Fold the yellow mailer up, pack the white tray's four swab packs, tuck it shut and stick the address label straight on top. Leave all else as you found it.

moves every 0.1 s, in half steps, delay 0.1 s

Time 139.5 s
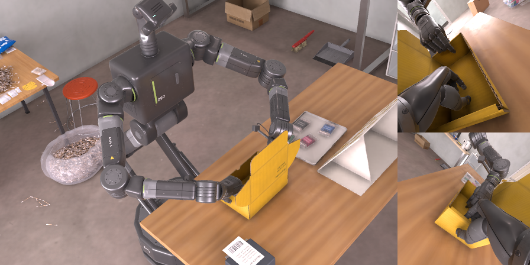C541 R495830530514598514562481576006t517528624i517553623m506545558r490543556l478542551e401782514 L524840554499600499564501577009t515470625i515437626m506456574r490460566l479461560e544783647

R494500500495500508500t500500499i499504500
R494494500495500508500t500496500i499510502m500499507r500498503l500499503
R496492500496500506500t499496500i499511502m500498511r500499503
R498504502500500500500t499497501i499510502m500497512r500498506l501498506
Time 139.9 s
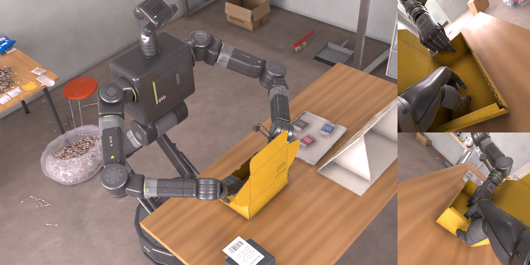C541 R494830529509599511563486576012t517526624i516561624m506545562r490542558l478541553e401780513 L524840554499600499564501577008t516470625i515437626m506456574r490460566l479461560e544783647

R502520506506500494500m500500510r500499504
R503530508508500495500t499500500i499503500m500501510r500500504l500500503 Lt501506501
R503532508m499504513r500500502l500500502 Lt501506501
R502526506i500501500m499503517r500500502l500500502
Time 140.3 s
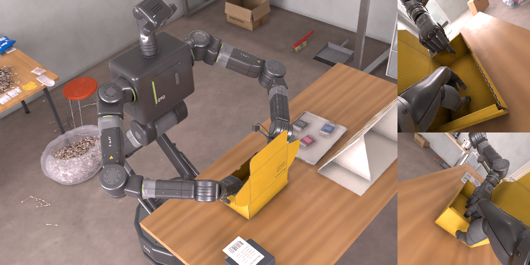C541 R494830529514598513563481575016t516524624i515568625m507542566r490541563l478540558e400781513 L523840554499600499564501576009t515471625i515437626m506456574r490460566l479461560e544783647

R500518506497498508500m499504518
R500518506m499504518r500500502
Rm499506516r500499501 Lt502504501
R502524506500500504500m499505515r500499501
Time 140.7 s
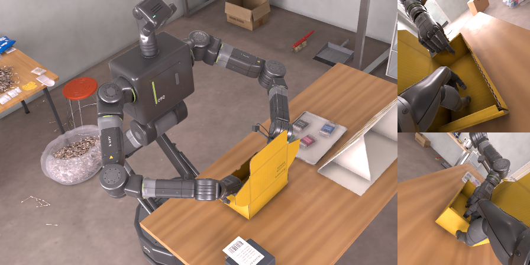C541 R494829529512599512563483576016t515524624i515569625m506542571r490541565l478539559e400781513 L523840554499600499564501576009t515471624i515437626m506456574r490460566l479461560e544783647

Rm499506515 Lt502504501
Rm499506516
R501522508
R500512506495498510500 Lt502503501
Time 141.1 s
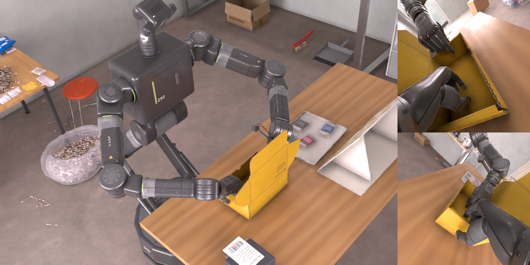C541 R494829529512599511563483576016t515524624i515569625m506542572r490540566l478539559e400780513 L523840554499600499564501577009t515471624i515437626m506456574r490460566l479461560e544783647

R500496504491498515500m499506515
R500470506489498515500
R500444504489500511500m499505509e511458491
R502418502489500507500m500498495e511448489
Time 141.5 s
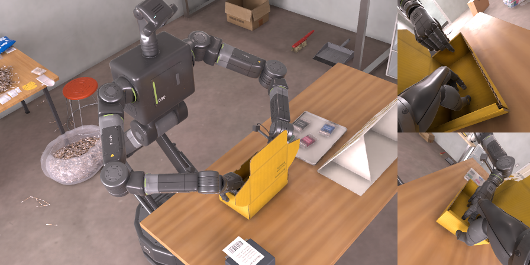C541 R494825529504600505564494577019t515524624i515569625m505548587r490540566l478539559e402777512 L524840554499600499564501577008t516470624i515436626m506456574r490460566l479461560e544783647

R500422504491500507500m501496490e511452491
R498452504m501496490
hold
Lt500504501
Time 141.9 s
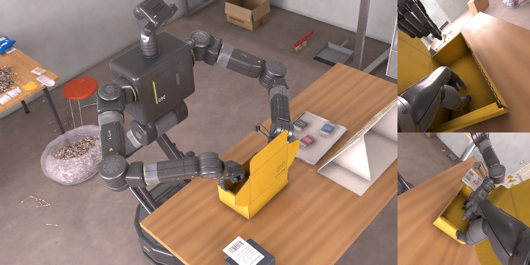C541 R493812529500600500564500577017t515524624i515569625m506545578r490540566l478539559e404768510 L524840554499600499564501577008t516470624i515437626m506456574r490460566l479461560e544783647

Rm500499498
R498496500500502500500t500496500i500504500m500499498 L498506506t500507501i500498500
R487490493500514498500t500491500i500510500m500500498 L500468506t500514500i500491499
R473484482502528494500t500486500i500514500m500500498 L500422506t500522500i500483499
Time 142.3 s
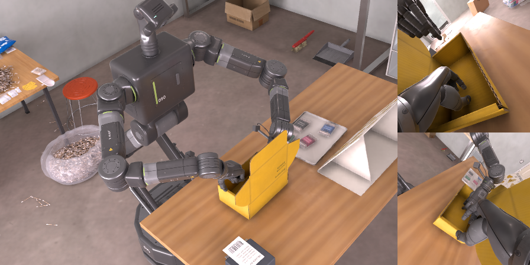C541 R493812529500600500565500576020t515522624i516571625m506544576r490540566l478539559e403768510 L524840554499600500564501576011t516472625i515436625m506456574r490460566l479461560e544783647

R464482479503536492500i500511500 L500388504t500517499i500482500
R460484477502538494500 L499386508500498500500t499513499i500484500e518444505
R462486477502536494500 L509404519500488500500
R464488477503536492500 L522426532500476500500t500503500i500495500
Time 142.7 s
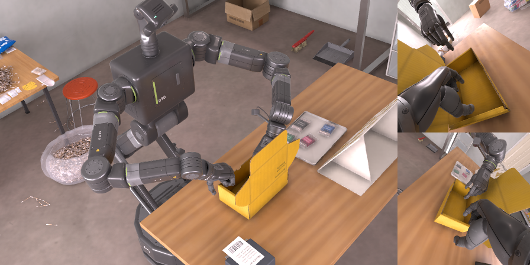C541 R486809524505600501582495556039t515510624i515584625m506544574r490540566l478539559e390767509 L524818555499600499563501577043t515493624i515414625m506456574r490460566l479461560e548774649

R466488477503538492500 L529456544500468500500
R466486479502538494500 L530482551500464502500
R464486479504536494500 L530496551500462502500
R464488477504536494500 L528498550502462500500
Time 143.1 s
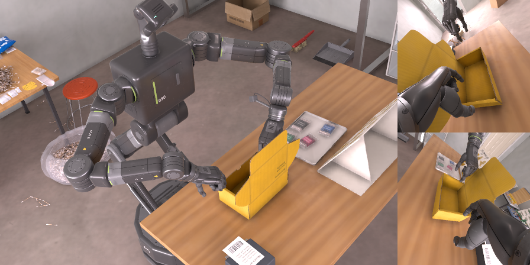C541 R479806518511599501594490532039t515509624i515584625m506544574r490540566l478539559e376765510 L530810564499600499543502590046t515495624i515411625m506456574r490460566l479461560e551768660

R464488477502536494500 L528498548502464500500
R464486477502538494500 L530498547500464500500
R464486477502538494500 L528500546500462500500
R468488479502534494500 L527504544502462500500e496488550
